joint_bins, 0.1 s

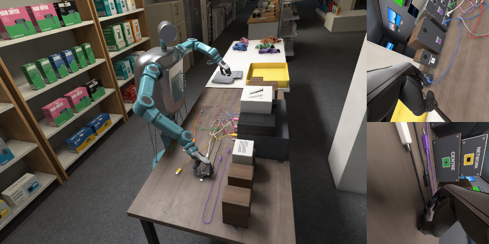R joints 63 75 -95 78 11 -32 51, 480 -642 1, 3 -63 -78, 100 5 0, 10, tips 18 29 106, 18 62 108, 7 44 74. L joints 60 91 -63 131 56 -50 20, 430 372 163, 13 24 -96, -89 46 0, 9, tips 18 -30 106, 18 -64 108, 7 -43 74. Torso joints 302. Base. Camera 743 -1378 830, -34 78 -52, 94 33 -12

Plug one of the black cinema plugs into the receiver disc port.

131 131 128 132 132 126 123 12 128 128 128 128 128 128 128 128 128 128 128 128 128 128 128 128 23 128 128 128 128 128 128 128 128 128 128 128 128 128
